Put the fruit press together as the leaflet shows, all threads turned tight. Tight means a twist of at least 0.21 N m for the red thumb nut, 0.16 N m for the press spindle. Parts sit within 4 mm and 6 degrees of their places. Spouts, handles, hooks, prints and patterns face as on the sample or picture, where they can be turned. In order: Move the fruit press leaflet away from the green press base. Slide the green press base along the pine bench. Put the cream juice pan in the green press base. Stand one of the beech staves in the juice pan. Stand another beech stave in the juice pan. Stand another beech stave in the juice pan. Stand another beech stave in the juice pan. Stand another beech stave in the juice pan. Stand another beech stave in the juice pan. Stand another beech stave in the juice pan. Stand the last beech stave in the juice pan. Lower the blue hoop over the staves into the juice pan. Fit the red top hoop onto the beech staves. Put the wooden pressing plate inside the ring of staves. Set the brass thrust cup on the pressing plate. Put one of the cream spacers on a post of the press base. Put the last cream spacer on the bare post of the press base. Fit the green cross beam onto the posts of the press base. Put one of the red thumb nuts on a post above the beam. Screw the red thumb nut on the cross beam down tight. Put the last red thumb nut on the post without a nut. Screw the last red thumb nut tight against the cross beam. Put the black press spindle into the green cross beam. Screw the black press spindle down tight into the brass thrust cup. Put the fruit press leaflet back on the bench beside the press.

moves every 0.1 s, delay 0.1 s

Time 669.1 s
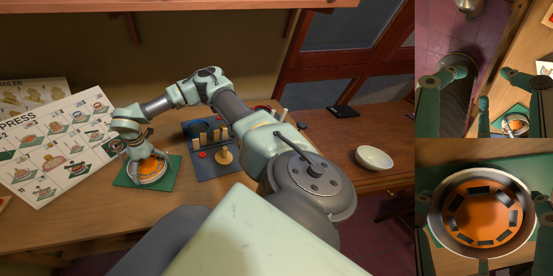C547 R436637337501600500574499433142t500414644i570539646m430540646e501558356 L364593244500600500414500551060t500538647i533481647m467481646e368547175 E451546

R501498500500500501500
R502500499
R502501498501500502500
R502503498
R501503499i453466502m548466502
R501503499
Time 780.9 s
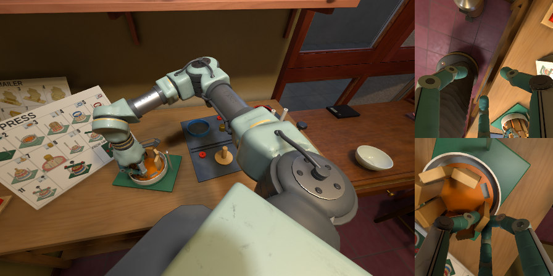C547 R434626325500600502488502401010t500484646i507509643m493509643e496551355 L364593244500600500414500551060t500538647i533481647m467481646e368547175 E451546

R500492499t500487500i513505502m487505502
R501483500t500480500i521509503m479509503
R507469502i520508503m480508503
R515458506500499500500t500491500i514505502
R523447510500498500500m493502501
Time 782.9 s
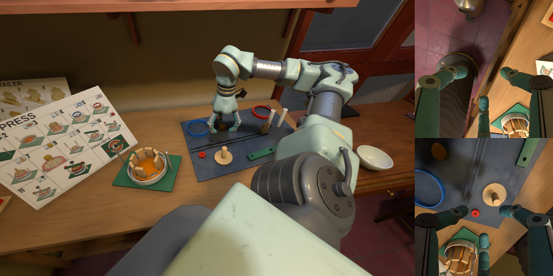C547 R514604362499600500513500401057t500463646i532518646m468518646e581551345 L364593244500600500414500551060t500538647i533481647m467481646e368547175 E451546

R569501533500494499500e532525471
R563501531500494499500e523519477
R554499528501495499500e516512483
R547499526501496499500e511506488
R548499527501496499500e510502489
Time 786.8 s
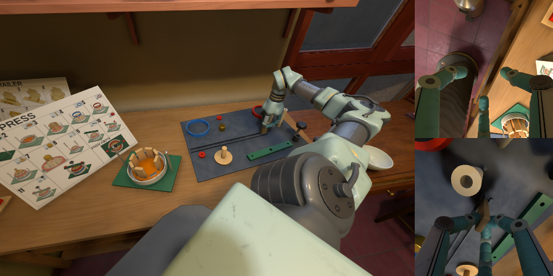C547 R570628391500600500532500405005t500486645i505507642m495507642e599568327 L364593244500600500414500551060t500538647i533481647m467481646e368547175 E451546

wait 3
R500491499
R500483499
R496471496
R489463493501499501500
R473462487501498501500e497494505
R458466483501496502500
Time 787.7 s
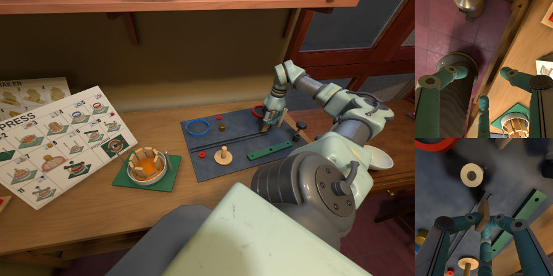C547 R569621390500600500532500405005t500486645i505507642m495507642e600566326 L364593244500600500414500551060t500538647i533481647m467481646e367547175 E451546

R443472478501495502500
R435475476502495503500
R430477474502495503500
R429478473502495504500
R429478472502494504500
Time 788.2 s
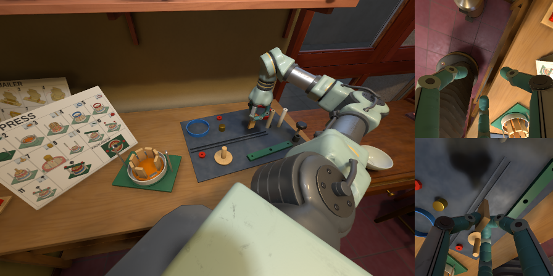C547 R546610382497600503538504407005t500486645i505507642m495507642e597563331 L364593244500600500414500551060t500538647i533481647m467481646e368547175 E451546

R429478473502494504500
R430477473502495503500
R430478473502495503500
R430479471502495503500
R430480470502494504500e454466528
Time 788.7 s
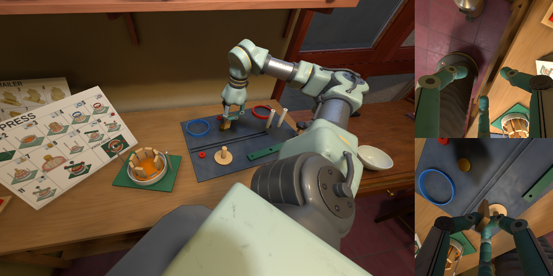C547 R516601372492600506545508411005t500486645i504507642m495507642e585554342 L364593244500600500414500551060t500538647i533481647m467481646e368547175 E451546

R430482469502494504500e449465527
R431483468502494504500e446464524
R431485465502495504500
R432488462502495504500
R433492459502494504500
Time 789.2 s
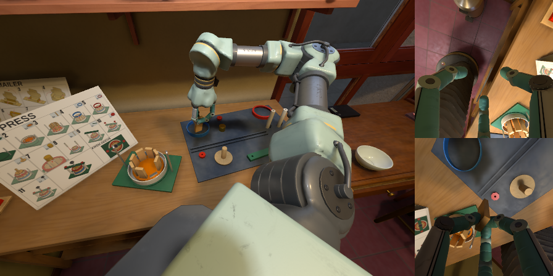C547 R487594359487599508551513415005t500486645i504507642m495507642e565540353 L364593244500600500414500551060t500538647i533481647m467481646e368547175 E451546

R436497455502494503500
R440502450503494503500e429484509
R445508445503495503500e428488505
R450515445503495503500e429495502
R456522448502496503500e431503499
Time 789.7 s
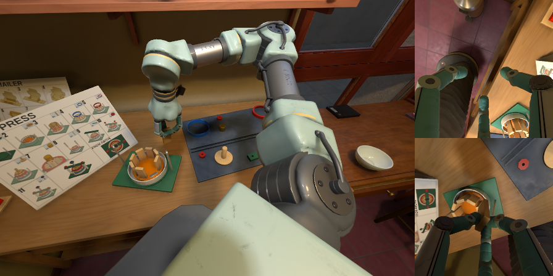C547 R460593340483598511558519421005t500486645i504507642m495507642e536531358 L364593244500600500414500551060t500538647i533481647m467481646e368547175 E451546

R467533461501496503500
R479544474
R492551489500499501500
R499551497
R503541501
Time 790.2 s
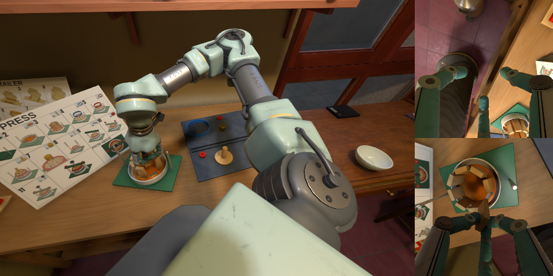C547 R446608325480597512561522424005t500486645i504507642m495507642e514537359 L364593244500600500414500551060t500538647i533481647m467481646e369547175 E451546

R503529501
R502515500
R501506500
hold
hold
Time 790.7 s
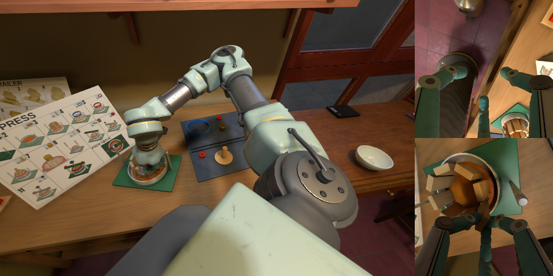C547 R446621325479597512561522424005t500486645i504507642m495507642e513545359 L364593244500600500414500551060t500538647i533481647m467481646e368547175 E451546

hold
hold
hold
R502499500
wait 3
R501499500
R502500501500499501500
R502501501499499502500
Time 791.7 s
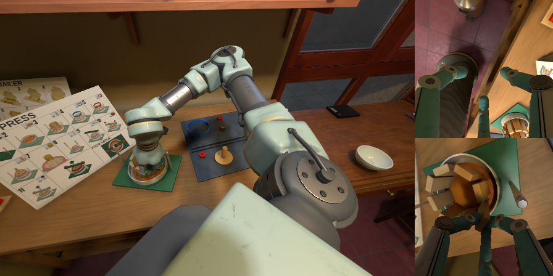C547 R446621325479597512561522424005t500486645i504507642m495507642e513546359 L364593244500600500414500551060t500538647i533481647m467481646e368547175 E451546

R502503501
R502504500
R502504500500500500500
R503503500499500498500
R501502501498500495500
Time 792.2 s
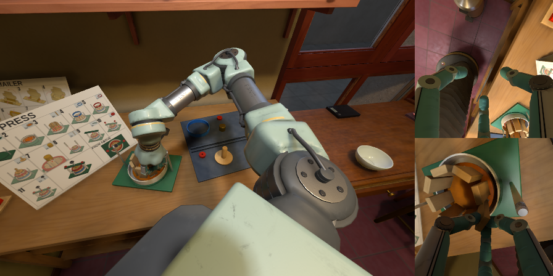C547 R447622326478597511561523424005t500486645i504507642m495507642e515547360 L364593244500600500414500551060t500538647i533481647m467481646e368547175 E451546

R499501502496500493500
R496501503495500491500e486496497
R495501503495500491500e486494497
R495501503495500491500
R495501503496501492500
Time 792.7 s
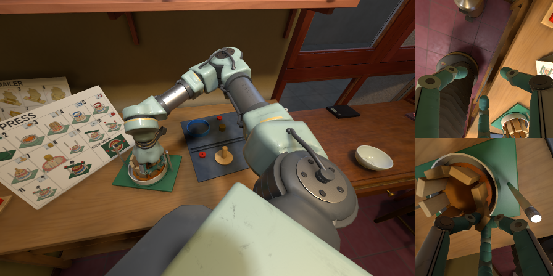C547 R446624327487599506563512423005t500486645i504507642m495507642e511546359 L364593244500600500414500551060t500538647i533481647m467481646e368547175 E451546

R495501502496501493500
R496502502496501494500
R497503501497501495500
R499504500
R500503500
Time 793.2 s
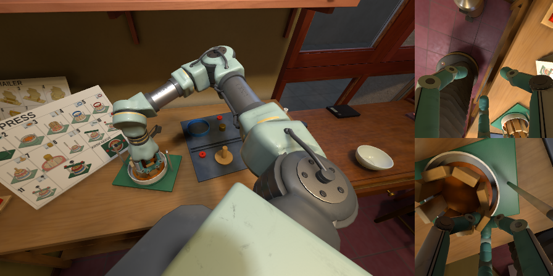C547 R444624327497600500563501422005t500486645i504507642m495507642e506545358 L364593244500600500414500551060t500538647i533481647m467481646e368547175 E451546

hold
hold
hold
R500499498500502500500
R500499498500503500500
hold
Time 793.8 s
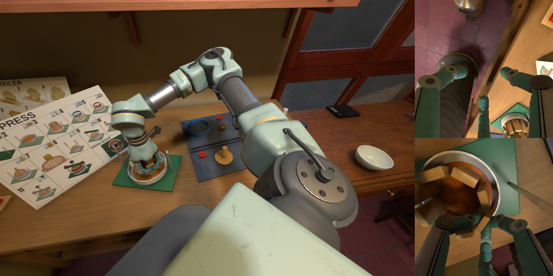C547 R443625327499600499562500421005t500486645i504507642m495507642e505546358 L364593244500600500414500551060t500538647i533481647m467481646e368547175 E451546

hold
R501498499
hold
hold
hold
R501499499t500516491i485488488m516488488
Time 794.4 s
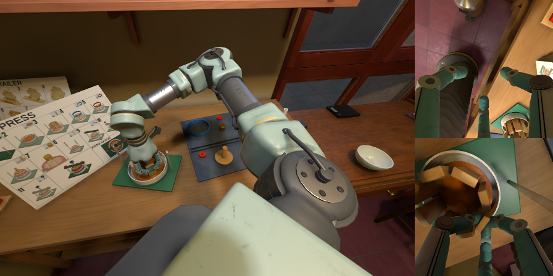C547 R443625327499600499560500420005t500486645i504507642m495507642e505546358 L364593244500600500414500551060t500538647i533481647m467481646e368547175 E451546

Rt500501500i499500500m501500500
Rt500499500i501501500m499501500
Rt500498500i502501500m498501500
Rt500497499i502501499m497501499
Rt500492500i508503501m491503501
